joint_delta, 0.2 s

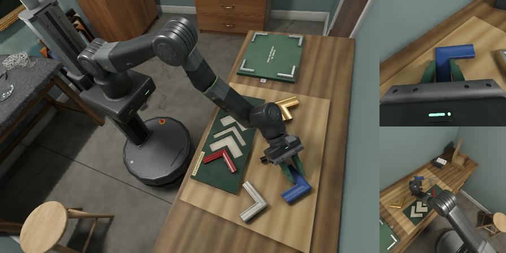R joints -6 78 54 -87 28 -70, 898 -17 884, 68 -40 -61, -50 -86 0, 33. Torso joints 533. Base. Camera 834 -325 1599, -42 36 -83, 83 53 -19

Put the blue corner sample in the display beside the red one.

R500500499503501497489 B500500500
